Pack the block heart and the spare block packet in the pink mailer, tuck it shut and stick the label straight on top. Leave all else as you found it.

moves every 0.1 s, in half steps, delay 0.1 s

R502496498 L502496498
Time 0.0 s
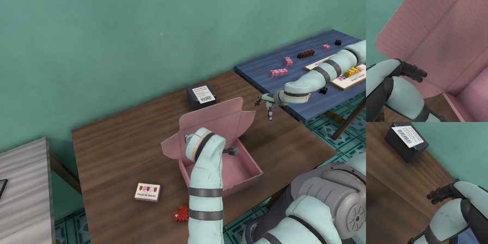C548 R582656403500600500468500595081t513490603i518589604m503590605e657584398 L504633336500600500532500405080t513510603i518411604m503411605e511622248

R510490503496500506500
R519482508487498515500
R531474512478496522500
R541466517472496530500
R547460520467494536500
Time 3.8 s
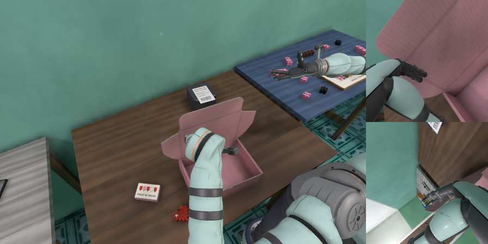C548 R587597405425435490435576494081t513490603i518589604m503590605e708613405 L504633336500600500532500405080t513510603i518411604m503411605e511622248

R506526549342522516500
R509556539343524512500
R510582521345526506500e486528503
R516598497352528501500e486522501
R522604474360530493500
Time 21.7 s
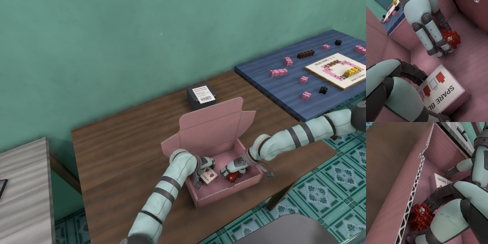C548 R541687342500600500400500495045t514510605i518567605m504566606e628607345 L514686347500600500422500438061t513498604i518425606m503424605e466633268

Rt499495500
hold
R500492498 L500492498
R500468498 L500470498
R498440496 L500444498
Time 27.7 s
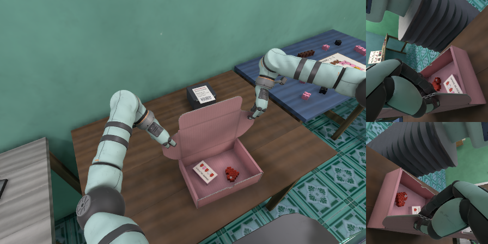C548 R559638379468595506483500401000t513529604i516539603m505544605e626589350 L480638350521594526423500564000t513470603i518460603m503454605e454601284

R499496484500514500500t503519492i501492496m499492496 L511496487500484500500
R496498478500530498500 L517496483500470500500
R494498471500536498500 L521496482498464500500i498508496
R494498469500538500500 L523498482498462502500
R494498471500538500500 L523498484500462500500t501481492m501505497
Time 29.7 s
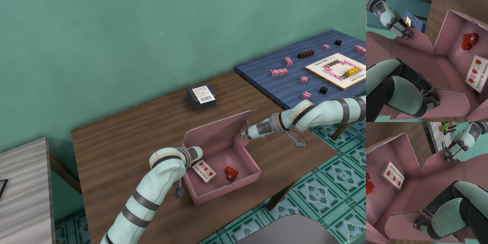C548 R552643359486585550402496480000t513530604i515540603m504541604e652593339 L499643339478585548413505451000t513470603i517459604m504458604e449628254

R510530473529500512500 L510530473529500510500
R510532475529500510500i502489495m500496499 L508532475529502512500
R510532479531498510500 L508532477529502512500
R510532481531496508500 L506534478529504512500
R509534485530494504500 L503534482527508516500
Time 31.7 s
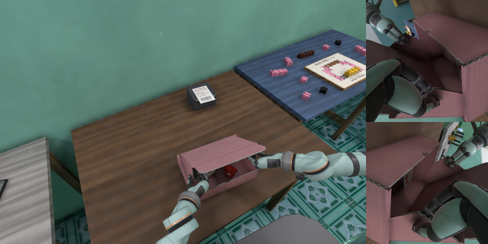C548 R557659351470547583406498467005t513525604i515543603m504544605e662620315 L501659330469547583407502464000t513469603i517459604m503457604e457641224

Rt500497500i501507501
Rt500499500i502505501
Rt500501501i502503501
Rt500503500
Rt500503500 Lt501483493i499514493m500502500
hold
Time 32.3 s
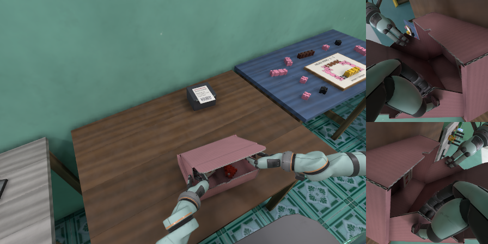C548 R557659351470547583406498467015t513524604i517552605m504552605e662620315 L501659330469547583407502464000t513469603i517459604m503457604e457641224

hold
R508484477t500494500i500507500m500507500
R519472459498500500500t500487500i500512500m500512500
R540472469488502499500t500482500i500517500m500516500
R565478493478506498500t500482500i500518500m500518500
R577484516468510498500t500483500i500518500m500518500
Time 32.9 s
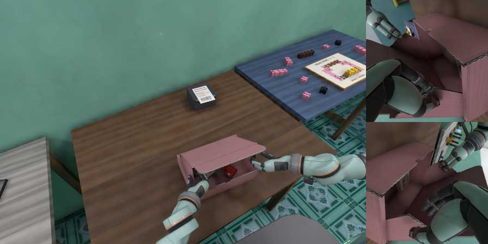C548 R562655345471550581406498467036t513514604i517563606m504563605e667616312 L501659330469547583407502464000t513469603i518459604m503457605e457641223

R580488530462514497500t500484500i500518499m500518500
R571490540458522497500t500486499m500515500
R557490544454528496500i500507499
R537490547452534494500t500496499i500504499
R516490547452540494500
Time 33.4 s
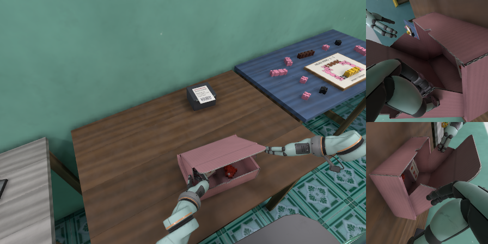C548 R582653353484578561401491486081t513491604i518587605m504588606e676589315 L501659330469547583407502464000t513469604i518459604m503457605e457641223

R496490546452544494500
R479490544454546494500
R465490539456546497500
R457488537458546497500
R451488536460546497500e437514557 L500498498
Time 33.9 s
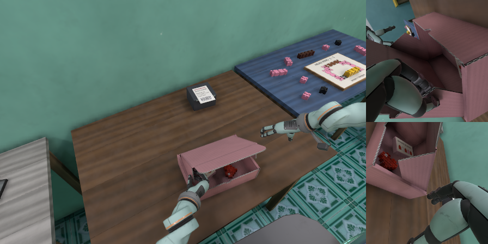C548 R581652365506597523405499530081t513490603i518589604m504589605e666585328 L501659330469547583407502464000t513469604i518459604m503457605e457641223

R445490536460546499500
R441490534462544501500
R441490532462542501500 Li498514492
R440494527462542501500
R436496525464542501500
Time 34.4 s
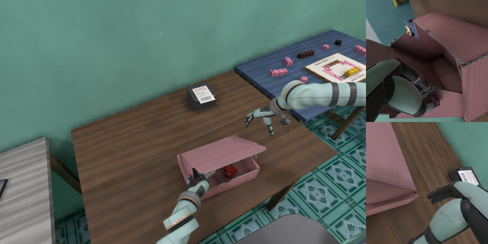C548 R566650374508598480425519564081t513490603i518589604m504589605e648589342 L501659330469547583407502464000t513469604i518459604m503457605e457641223

R436498523464542501500
R434502519462540503500
R431508513462538503500
R429512509464538503500
R426518502464536503500
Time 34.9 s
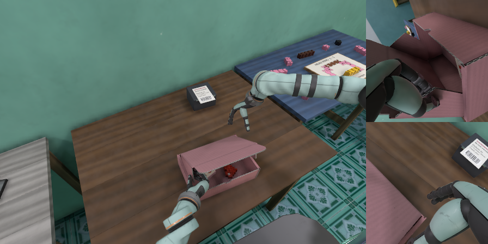C548 R549650378494585448450543575081t513490603i518589604m504589605e626592350 L501659330469547583407502464000t513469603i517459604m503457605e457641223

R424526494466532503500
R425532486468530502500
R429536479470526502500
R446536470478518502500
R467530463488512501500
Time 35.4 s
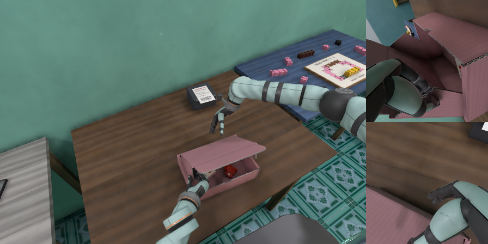C548 R525658376472560425474570566081t513490603i518589604m504589605e603600349 L501659330469547583407502464000t513469603i517459604m503457605e457641223

R485522463
R496516468
R502508480
hold
hold
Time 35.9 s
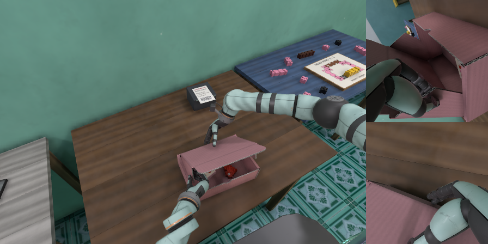C548 R520664368468556424477574564081t513490603i518589604m504589605e602604348 L501659330469547583407502464000t513469603i517459604m503457605e457641223

hold
hold
R502496498
hold
R504496498
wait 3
Lt500492497i500508496m500501499
Lt500501500i500501500m500501500
L502496498i500499500m500499500
Lt500501500i499498500m500498500
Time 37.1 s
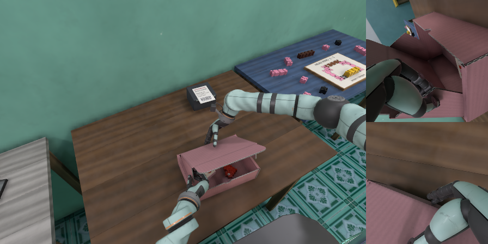C548 R521664368467556424477574564081t513490603i518589604m504589605e602604348 L501659330469547583407502464000t513470604i518459604m503457604e457641223

L500498498t500501500i500498500m500497500
Lt500502500i500497500m500496500
Lt500504500i500496500m500496500
Lt500503500i500495500m500496500
L502494494i500494500m500495500
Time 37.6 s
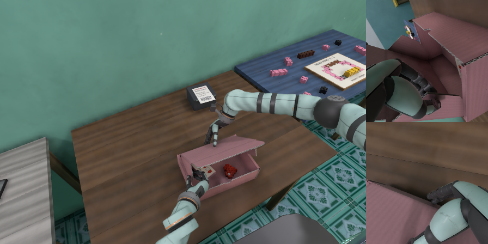C548 R521664368468556424477574564081t513490603i518589604m504589605e602604348 L501659330469547583407502464007t513473604i518455604m503453604e457641223

R500498498 L510484477t500506501i500489501m500490501
L519476459500500498500t500512501i500485501m500487501
L533478456491504491500t500516501i500482501m500483501
R502496498 L547486459481508483500t500518500i500481500m500482500
L556494470472510476500t500519500i500481500m500481500e500500520
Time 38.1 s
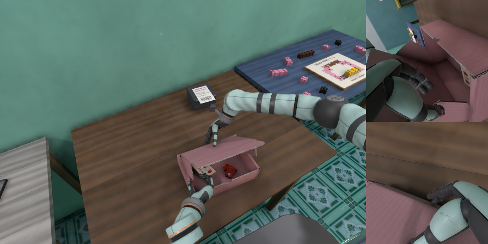C548 R521664368468556424477574564081t513489603i518589604m504589605e602604348 L505655323471550582406503465034t513485605i518438605m503438606e458641219

L564496479464510471500t500515500i500485500m500485500e499500542
L563488483458510467500t500508500e494498558
L557480484456508467500e493496566
L551468486454506468500
L545456485452504470500
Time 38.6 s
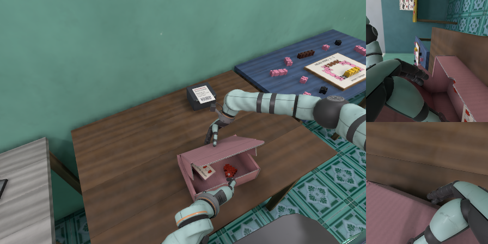C548 R521664368467556424477574564081t513489603i518589604m504589605e602604348 L522654316495579561407518469074t512505605i518417606m503417606e457641230

L539446489452502470500
L535442491452500472500
Rt499501500 L529438494452500472500
L524434500452498472500e489458569
L522434506452498472500e493460562
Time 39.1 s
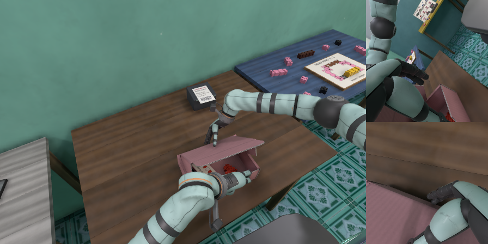C548 R521664368468556424477574564081t513489603i518589604m504589605e602604348 L533641312520596520413527459074t513504605i518417606m503417606e453633252

L517436511454498470500e496462554
L513442519454498468500e499470544
L508448529454496468500e505478538
Rt498501500 L501454542454496466500e514486533
L496464550457496465500e520496530
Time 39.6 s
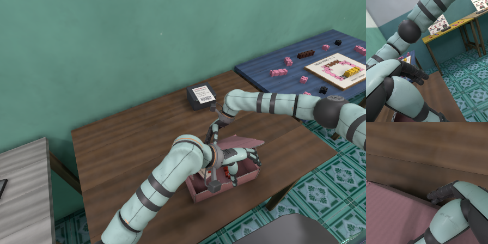C548 R521664368468556424477574564081t513489603i518589604m504589605e602604348 L538624316547586479422529444074t513504605i518417606m503417606e452624266

L492476556462496467500e524504526
Rt499502500 L490484557468494469500
L492490548478494476500
L494494532485496485500
Rt499502500 L497496514493498491500
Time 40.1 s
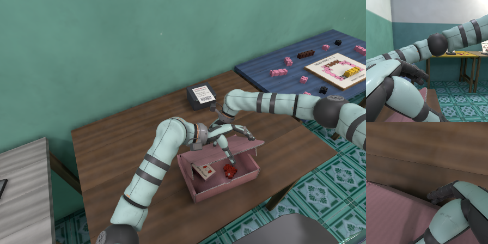C548 R521664368468556424477574564081t513490603i518589604m504589605e602604348 L536618331570557457433529431074t513504605i518417606m503417606e458624273

Rt499502500
Rt499503501
Rt499504501
Rt499505501 L500498498
hold
hold
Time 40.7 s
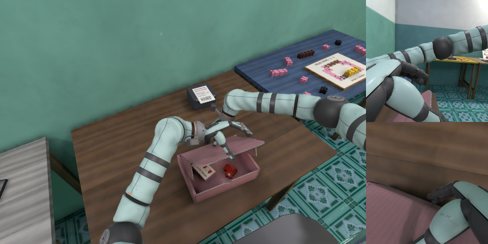C548 R521664368468556423477574563081t513492603i518589604m504589605e602604348 L536617333572553455435529430074t513504605i518417606m503417606e459624274

Rt498502500
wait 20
R500498496494500500500 L498504502496500498500
R498496494488502497500 L494510506492502497500
R498494494490502495500 L494512506492502497500
R500494494492500497500t499500500 L496516504494500498500
Rt500501500 L500520498496500500500
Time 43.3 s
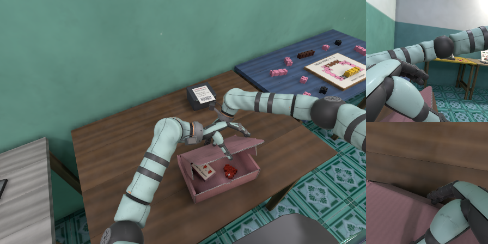C548 R520664367468551420479578559081t512494603i518589604m504590605e600604347 L535619334573550452435527429074t513504605i518417606m503417606e460624274

Rt500499500 L502522494500500500500
Rt501498500 L505526490508500503500
Rt501497500 L507528485514500505500
R500498498502500500500t501497500 L508532477523500508500t498500499
L508538473531500510500t495500499
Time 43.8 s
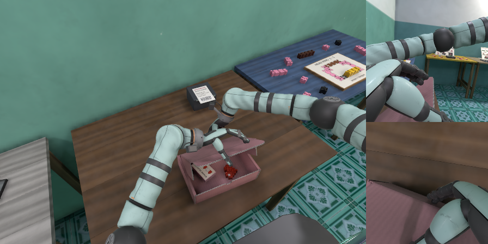C548 R521663367468550419479579557081t512492603i518589604m504590605e599604347 L535626333572551453435528430075t516505605i518417606m503417606e461628271

R500498496502500500500 L508540477533500513500
R500498496502500500500m499497500 L505542482535500513500t492500499
R500500496502500500500 L503544490537502513500t490499499
R500500494502500502500m498494501 L502544496535502513500
R501502492502500502500m498491503 L500546502535502511500
